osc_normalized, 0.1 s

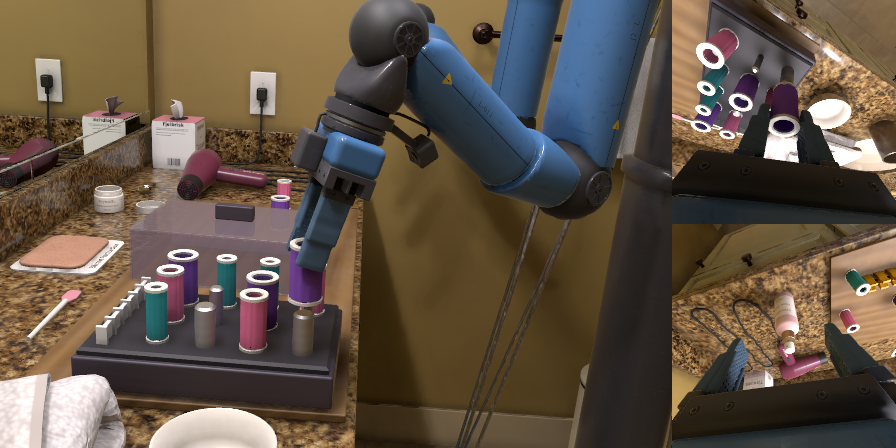R 355 -440 196, 39 -4 -92, 10 99 0, 94. L 407 405 174, 29 10 -95, -32 95 0, 35. Base. Camera 356 1045 399, 4 -96 -29, -100 -6 6

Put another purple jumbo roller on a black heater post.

[0.000, 0.000, 0.000, 0.000, 0.000, 0.000, -1.00, 0.003, 0.005, -0.038, -0.011, 0.007, 0.001, 0.41, 0.000, 0.000, 0.000]
